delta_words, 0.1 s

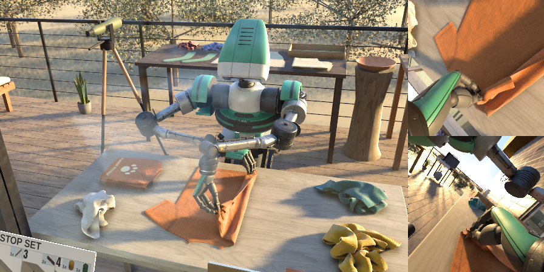R 176 893 1452, 50 85 -18, 81 -53 -26, 0, tips 14 44 124, 22 54 126, 2 50 126, -12 47 122, -28 49 109. L 15 858 1131, 46 73 -51, 73 -64 -24, 0, tips 17 -44 125, 22 -57 127, 3 -49 126, -12 -47 122, -28 -49 109. Base. Camera 1733, -2 45 89, 100 4 0

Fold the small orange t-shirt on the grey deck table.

R left 5 down 5 away 1 tipnear 1 tipright 3t506538477i496476488m504488493r500501500l500500500 L left 17 down 17 away 6 tipnear 1 tipright 4t501479491i498515494m501508495r500500500l500500500 B500500500
